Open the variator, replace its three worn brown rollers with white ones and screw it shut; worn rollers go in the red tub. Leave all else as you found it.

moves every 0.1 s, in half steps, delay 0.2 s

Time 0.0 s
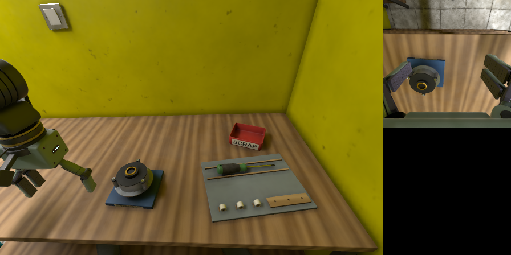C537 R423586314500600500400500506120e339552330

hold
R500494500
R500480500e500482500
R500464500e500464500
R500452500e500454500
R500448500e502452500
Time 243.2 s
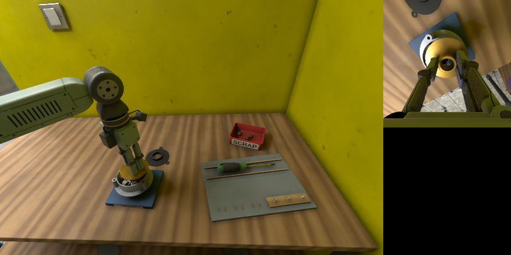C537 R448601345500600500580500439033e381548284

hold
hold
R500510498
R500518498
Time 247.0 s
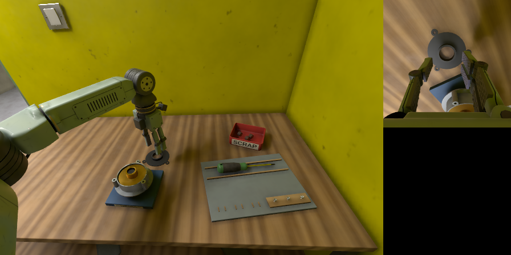C537 R459614379500600500580500439054e404557308

hold
R500516502
R500534502
R500540502
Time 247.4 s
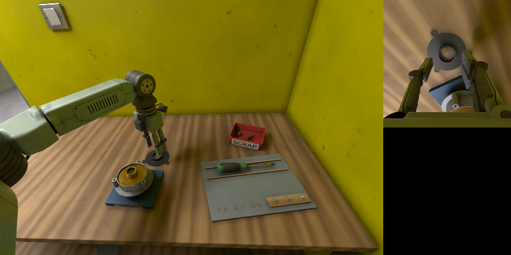C537 R459614379500600500580500439054e403557308

R500534502
R500526500
R500520498
R500512500
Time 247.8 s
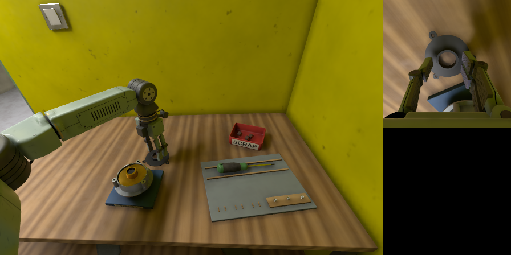C537 R459622380500600500580500439054e403561309

hold
hold
hold
R500498500500500500481
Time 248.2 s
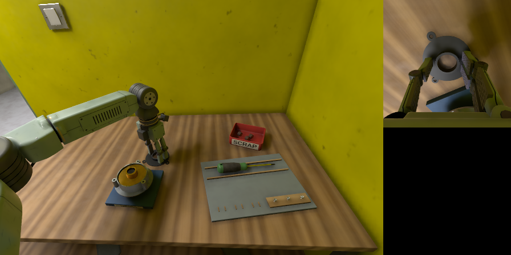C537 R459624380500600500580500439054e403562309

hold
hold
hold
hold
hold
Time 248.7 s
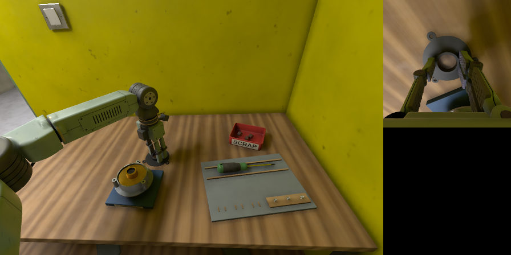C537 R459624380500600500580500439043e403561309

R500500500500500500491
hold
hold
hold
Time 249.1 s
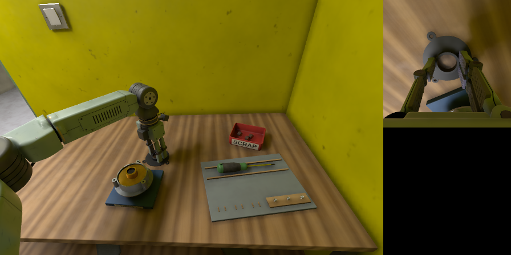C537 R459624380500600500580500439042e403561309

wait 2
R500478498
R499452496
R496426486
R491412475
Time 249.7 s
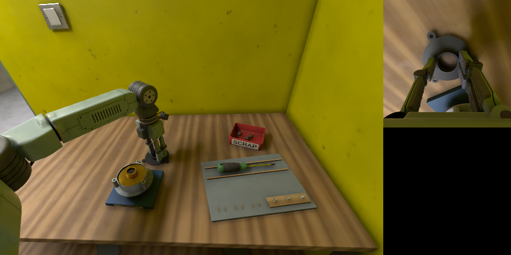C537 R459619379500600500580500439042e403559308

R484410458
R480424442
R473452421
R469482405
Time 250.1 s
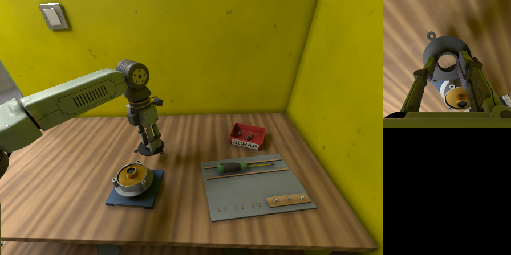C537 R455599369500600501580501439042e398549302

R466498402
R469502409
R477510433
R486514458
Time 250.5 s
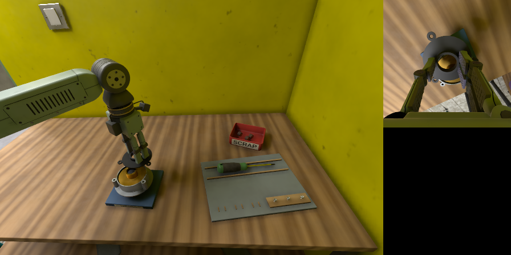C537 R448598349500600501580501439042e384546287

R493512481
hold
hold
hold
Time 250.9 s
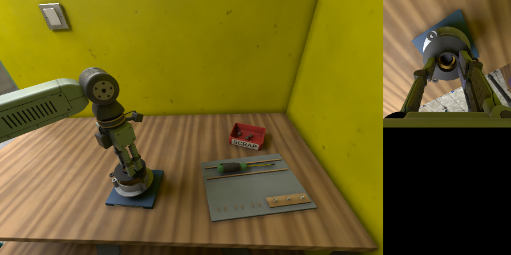C537 R447600345500600500580500439042e381547284

R500508500
R500516500
R500518500
R500516500
R500514500
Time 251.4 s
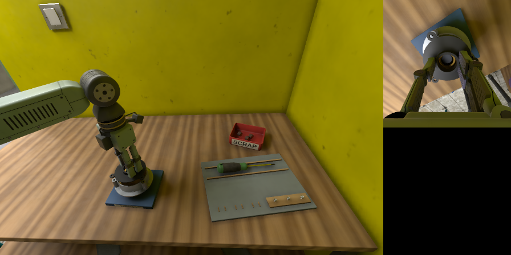C537 R447603345500600500580500439042e381548284

R500514500
R500510500
hold
hold
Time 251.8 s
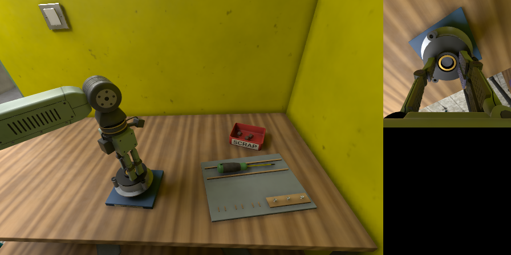C537 R447605345500600500580500439042e380549284

R500500500500500500512
hold
hold
hold
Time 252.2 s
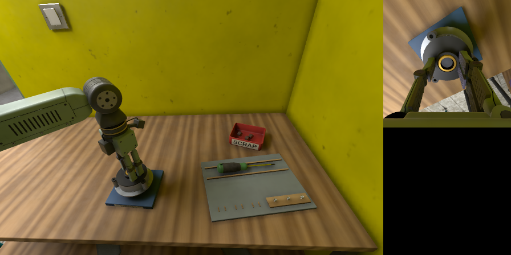C537 R447606345500600500580500439046e380549284

hold
hold
R500478500500500500462
R506456499500502500500
